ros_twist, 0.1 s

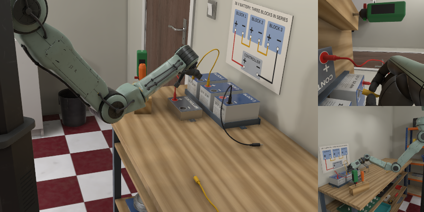R 791 -302 994, 68 -42 -60, 60 78 14, 0, tips 22 43 128, 25 66 130, 8 54 75, -14 52 68. Base. Camera -733 -627 1530, 87 27 -40, 32 -95 4

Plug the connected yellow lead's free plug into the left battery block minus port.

twist: {linear: {x: 0.193, y: 0.012, z: 0.035}, angular: {x: -0.44, y: -0.50, z: -0.05}}
gripper: {position: 0.000}
thumb: {thumb_x: 0.000, thumb_y: 0.000, thumb_z: 0.000}
index: {index_x: 0.000, index_y: 0.000, index_z: 0.000}
middle: {middle_x: 0.000, middle_y: 0.000, middle_z: 0.000}
ring: {ring_x: 0.000, ring_y: 0.000, ring_z: 0.000}
cmd_vel: {linear: {x: 0.000, y: 0.000}, angular: {z: 0.00}}
